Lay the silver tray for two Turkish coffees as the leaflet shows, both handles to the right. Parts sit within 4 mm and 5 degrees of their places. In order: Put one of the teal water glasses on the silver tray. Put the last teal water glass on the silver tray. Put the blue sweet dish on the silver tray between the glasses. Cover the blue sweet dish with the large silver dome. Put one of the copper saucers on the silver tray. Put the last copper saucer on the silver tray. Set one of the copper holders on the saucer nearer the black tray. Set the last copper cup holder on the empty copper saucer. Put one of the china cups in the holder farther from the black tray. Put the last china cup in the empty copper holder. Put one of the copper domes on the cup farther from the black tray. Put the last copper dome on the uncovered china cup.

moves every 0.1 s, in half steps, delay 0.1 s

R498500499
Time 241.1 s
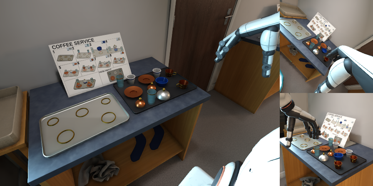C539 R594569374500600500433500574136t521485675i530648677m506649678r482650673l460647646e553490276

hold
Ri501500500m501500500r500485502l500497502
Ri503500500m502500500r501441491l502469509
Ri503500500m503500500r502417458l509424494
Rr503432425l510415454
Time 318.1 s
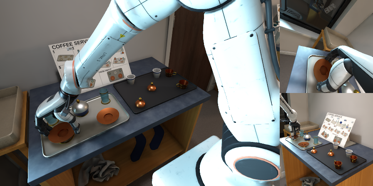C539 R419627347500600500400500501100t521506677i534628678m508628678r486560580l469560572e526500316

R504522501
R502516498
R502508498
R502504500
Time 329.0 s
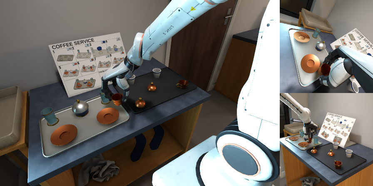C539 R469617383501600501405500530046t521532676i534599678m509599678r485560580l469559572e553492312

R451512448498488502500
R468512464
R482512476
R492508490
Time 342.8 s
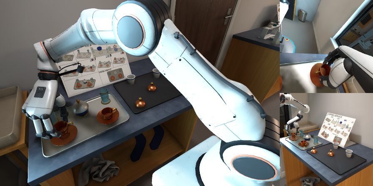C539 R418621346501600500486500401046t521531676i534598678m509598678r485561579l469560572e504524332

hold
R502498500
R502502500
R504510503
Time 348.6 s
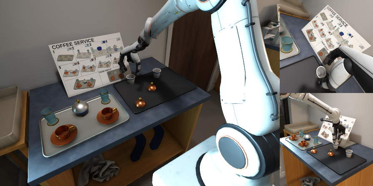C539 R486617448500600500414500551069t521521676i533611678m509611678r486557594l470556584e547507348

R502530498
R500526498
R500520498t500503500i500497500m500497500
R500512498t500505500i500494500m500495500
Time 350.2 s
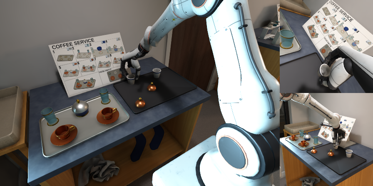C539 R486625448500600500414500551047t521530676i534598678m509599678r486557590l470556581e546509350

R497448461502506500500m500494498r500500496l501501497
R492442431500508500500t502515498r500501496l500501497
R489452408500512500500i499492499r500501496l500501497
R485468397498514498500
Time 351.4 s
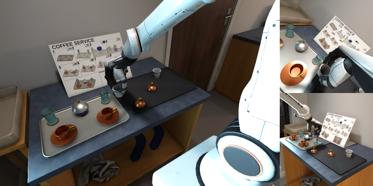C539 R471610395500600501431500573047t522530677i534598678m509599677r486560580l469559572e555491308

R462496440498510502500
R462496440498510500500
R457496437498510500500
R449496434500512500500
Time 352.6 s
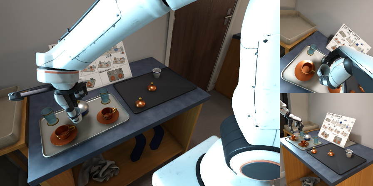C539 R431609354500600501455499589047t522530677i534598678m509599677r486561579l469559572e540493304

R441506467498506502500
R461508480
R478508488500500502500
hold
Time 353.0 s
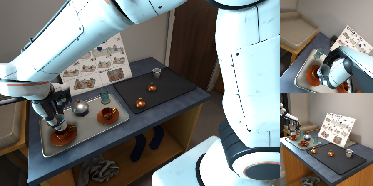C539 R418611348501600500459500591047t522530677i534598678m509599677r486561579l469559572e527498304

hold
hold
R502498500
R502502500
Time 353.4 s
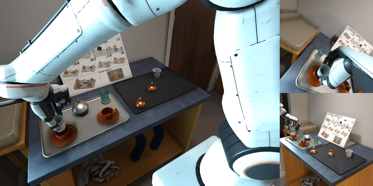C539 R418611347500600500459500591047t522530677i534598678m509599677r486561579l469559572e527498304

R502512500
R502522500
R502528500
R502528500
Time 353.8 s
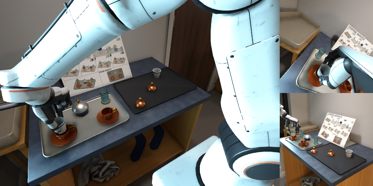C539 R418616347500600500459500591047t522530677i534598678m509599677r486561579l469559572e525499304

R502528498
R504526499
R502520500
R502512500t503516497i499491498m500495499
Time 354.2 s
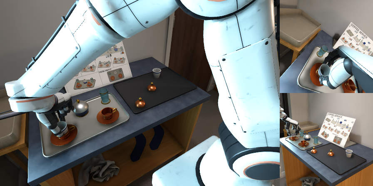C539 R418622347500600500459500591047t522530677i534598678m509599677r486561579l469559572e522500305

R502506500
R502502498
hold
hold
Rt501513498i499492498
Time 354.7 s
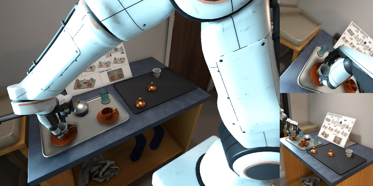C539 R418623347500600500459500591048t522530676i534599678m509599678r486561579l469559572e522501305

Rt500505499i499497499m500498499
Rt500499500i500501500m500501500
Rt500499500i500501500
Rt500499500i500502500m500502500
Rt500498500i500502500m500502500
Rt500496500i500505500m500505500r500500501l500500501
Rt500494500i500509500m500508500r500500504l500499502
Rt500497500i500507500r500497508l501497507
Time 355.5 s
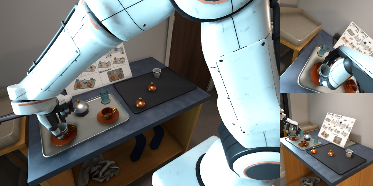C539 R418623347500600500459500591060t522525677i534606678m509606678r486561581l468559573e522501305

Rr500498505l501498505
Rr500497508l501498507
R504484501t499500500r500498506l501499506
R507468503r500498505l501499505
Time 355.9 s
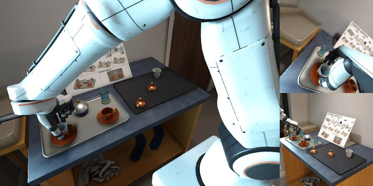C539 R418623347500600500459500591064t522523677i534609678m509609678r486558589l469556580e522501305

R529458520r500500503
R558460539t500499500i500501500m500502500l500500501
R579468555500502500500t500498500i500502500
R586480563m500502500
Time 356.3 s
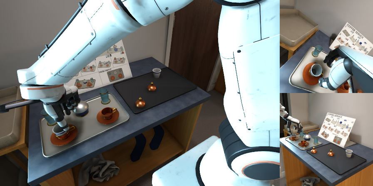C539 R426615353500600500459500591066t521523677i534610678m509610678r486557594l469556584e530497305

R587492567
R587496567500502498500
R587496569500504498500
R586498571
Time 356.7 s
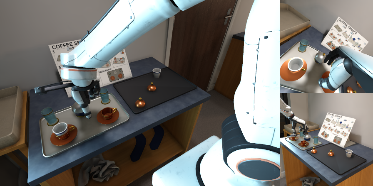C539 R447613370500600500460500592068t521521677i534611678m509612678r486557594l469556584e545492306

R584498573
R584498575502504500500
R582498574
R583500577
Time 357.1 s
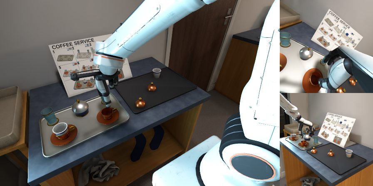C539 R465613386499600499462500592068t521521677i534611678m509612678r486557594l469556584e552491307

R579498578502502498500
R579498578
R577498579502504498500
R576496581
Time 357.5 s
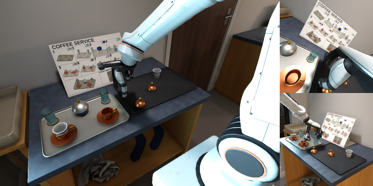C539 R481613403499600500463500593068t521521677i534611678m509612678r486557594l469556584e555491309

R574496583
R574496583502502498500
R574498585502504498500
R573498587
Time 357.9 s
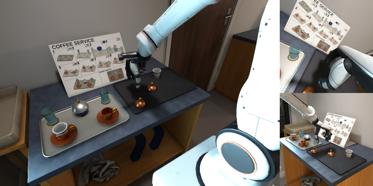C539 R497613421500600500464500593068t521521677i534611678m509612678r486557594l469556584e555492316

R569498588
R569498590502502498500
R569498588
R567498590502504500500
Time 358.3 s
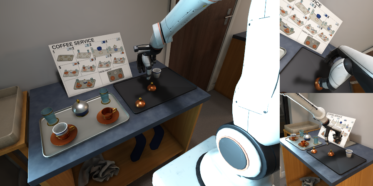C539 R510613438500600499465501594068t521521677i534611678m509612678r486557594l469556584e555494324

R563500589
R561502587502502498500
R553504577
R541506565
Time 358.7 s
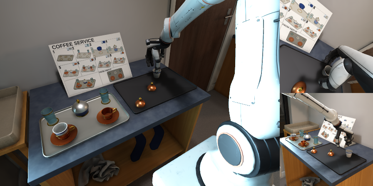C539 R523613457500600499466501594068t521521677i534611678m509612678r486557594l469556584e556499337

R528510546
R517510528
R508506512
R502502502
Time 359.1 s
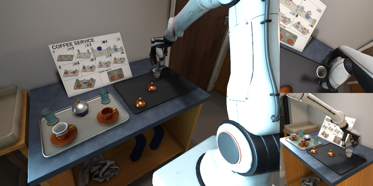C539 R529616467500600500466500594069t521521677i534611678m509612678r486557594l469556584e558504346

hold
R498498498
hold
R500506498
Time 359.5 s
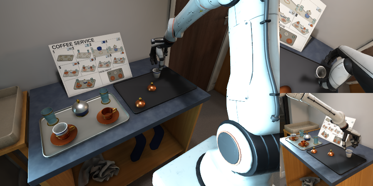C539 R529616467500600500467500594069t521521677i534611678m509612678r486557594l469556584e558504346

R500520498
R500530498
R500532498
R500528498500502500500
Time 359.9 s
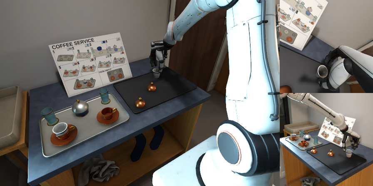C539 R528622467500600500467500594069t521521677i534611678m509612678r486557594l469556584e557506348

R500520498t500502500i500497500m500498500
R500512498t500506500i500494500m500495500
R500508498m500495500
R502504498t500505500i500494500m500495500
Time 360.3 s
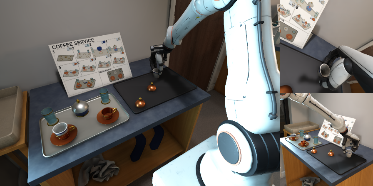C539 R528625467500600500467500595059t521526677i534606678m509607678r486557594l469556584e557507350

Rt500504500i500494500m500495500
R500498498i500494500m500495500
Rt500504500i500493500m500495500
Rt500504500i499493500m500495500
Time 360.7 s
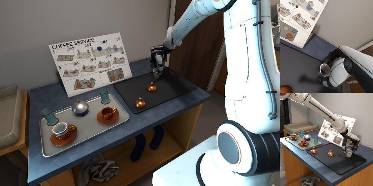C539 R528626467500600500467500595050t521529677i534599679m509601678r486557594l469556584e557507350

Rt500499500i499499499m500495500
Rt500501500i499497499m500499500
Rt501508499i500495499m500499499r500500499
Rt501515498i500492499m500497499r500500496l501501496
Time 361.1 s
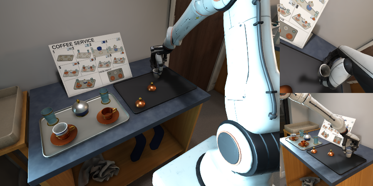C539 R528626467500600500467500595048t521528677i534597678m509599678r486557594l469556584e557507350

Rt501518497i499490498m500494498
Rr500500496l501501496
Ri498489498m500493498r500500496l501501497
Rt502516497r500500496l501501497
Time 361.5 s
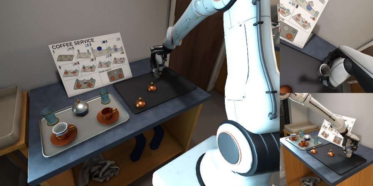C539 R528626467500600500467500595046t520531677i534597678m509599678r486557589l470557580e557507350

Rr500501496l500501497
Rr500501496l500501497
hold
R499494496r499501496l500501497
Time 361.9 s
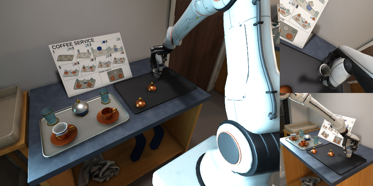C539 R528626467500600500467500595046t521530677i534597679m509598678r486558583l470558575e557507350

R494480489
R484468477
R466464453r500502498l500500499
R450470430
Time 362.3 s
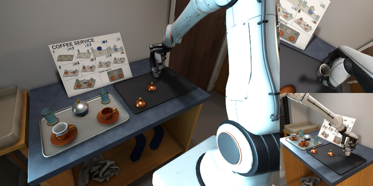C539 R526622463500600500467500595046t521530677i534597679m509598678r486559581l469559573e557505347

R440476418500502500500
R435480413
R435484413498502500500
R437488413
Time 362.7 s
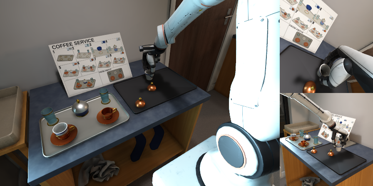C539 R511616443500600501469499595046t521530677i534597679m509598678r486560579l469559573e554496330

R437488413498502502500
R437488413498502502500
R435488411498502500500
R435490413498502500500
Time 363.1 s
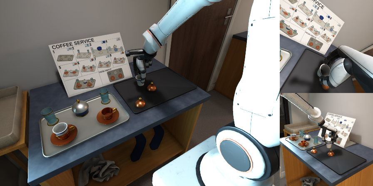C539 R500614427500600501471499596046t521530677i534597679m509598678r486560579l469559573e553493321

R433488410
R435490411496502501500
R435490411
R437490413498502500500
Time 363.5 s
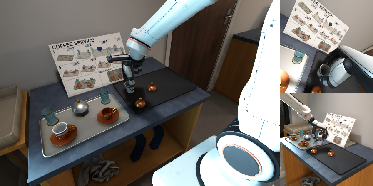C539 R484612406500600501473499596046t521530677i534597679m509598678r486560579l469559573e554491309

R437490413498502500500
R437492413
R439492415496502501500t503517497r499501500
R442494420
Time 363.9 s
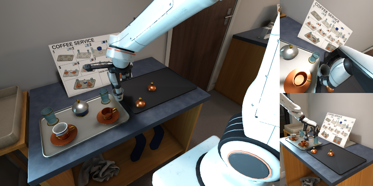C539 R470610387500600501475499597046t521530677i534597679m509598678r486560579l469559573e555490304

R450498432
R461502446498500500500
R474506463
R486508479
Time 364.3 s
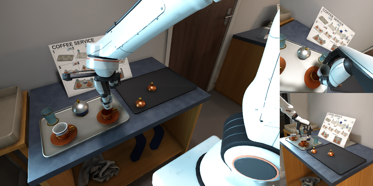C539 R461610375500600502475499597046t522530677i534597679m509598678r485561580l469559573e552491304

R496506491
hold
R502498500498500502500
hold
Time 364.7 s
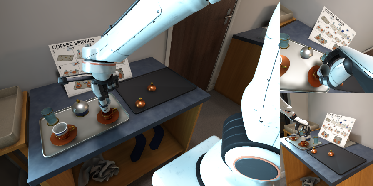C539 R460611374500600500475500597046t522530677i534597679m509598678r485561580l469559573e552491304

hold
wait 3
R504500501
hold
hold
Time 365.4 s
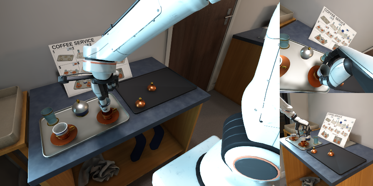C539 R460611374500600500475500597046t522530677i534597679m509598678r485561580l469559573e552491304

R502498500
hold
R504506501
R504518501
R504526501
R504528501
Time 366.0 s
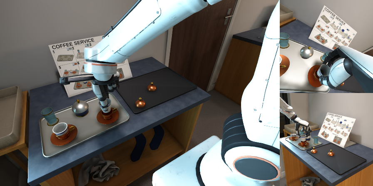C539 R461613374500600500475500597046t522530677i534597679m509598678r485561580l469559573e551491304

R504528501
R504528499
R502522498
R502516500t501517496m499494498
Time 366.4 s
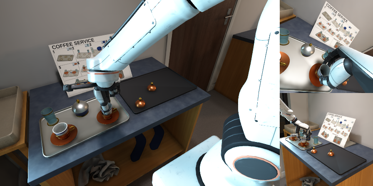C539 R461620374500600500475500597046t522530677i534597679m509598678r485561580l469559573e547492307

R502510500
R502504500
R502500500
hold
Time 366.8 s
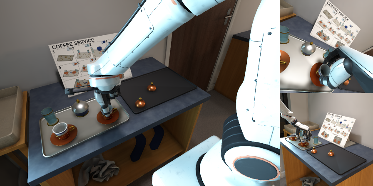C539 R461622375500600500475500597046t521531676i534597679m508598678r485561580l469559573e546492307

hold
R502492498
R502486498
R502484500
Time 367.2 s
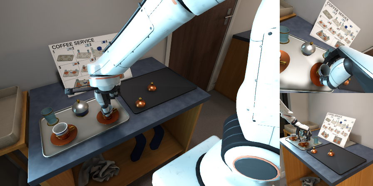C539 R461621374500600500475500597046t521531676i534597679m508598678r485561580l469559573e546492307

R502488500
R502492500
hold
hold
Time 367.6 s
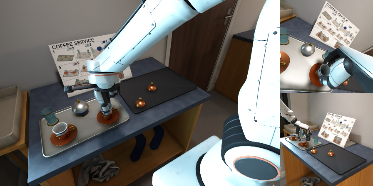C539 R461620374500600500475500597046t521531676i534597679m508598678r485561580l469559573e547492306

hold
R499502494
R498504489
R500504490
hold
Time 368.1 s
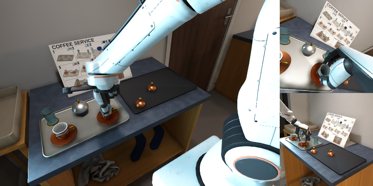C539 R460620373500600500475500597046t521531676i534597679m508598678r485561580l469559573e547492306

hold
hold
R502494500
R502488500
R502484500
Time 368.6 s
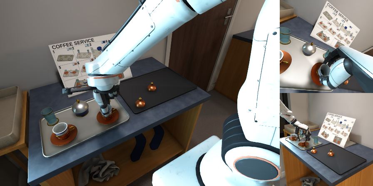C539 R461620373500600500475500597046t521531676i534597679m508598678r485561580l469559573e547492306

R502486500t501516497
R502490500
hold
hold
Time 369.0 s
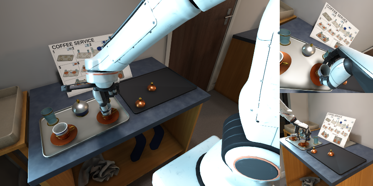C539 R461618373500600500475500597046t521531676i534597679m508598678r485561580l469559573e548491305

hold
R499500496
R498502491
hold
R500498500
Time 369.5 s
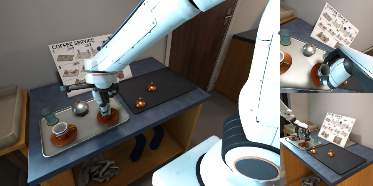C539 R460618372500600500475500597046t521531676i534597679m508598678r485561580l469559573e548492305

hold
R500498498
R503498496
hold
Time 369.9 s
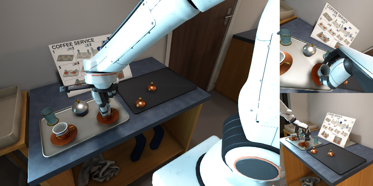C539 R460618372500600500475500597046t520531676i534597679m508598678r485561580l469559573e548492305

R504498499
R506498499
R506498501
R504498503
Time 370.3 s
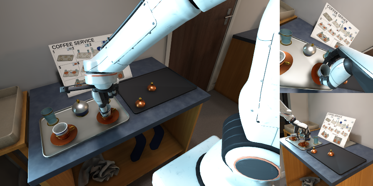C539 R460618372500600500475500597046t520531676i534597679m508598678r485561580l469559573e549491305

R502500502
R500500502
R500498502
R500498500
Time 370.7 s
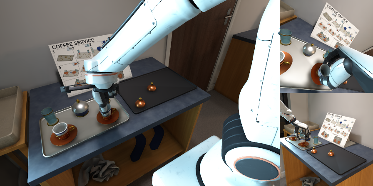C539 R460618372500600500475500597046t520531676i534597679m508598678r485561580l469559573e548492305

hold
R502500498
hold
hold
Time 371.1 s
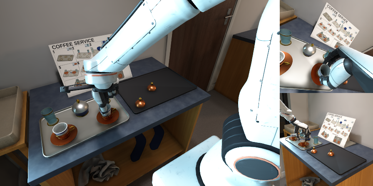C539 R460618372500600500475500597046t520531676i534597679m508598678r485561580l469559573e548492305

R502498498
hold
hold
Rt501512498i499492498m500496499
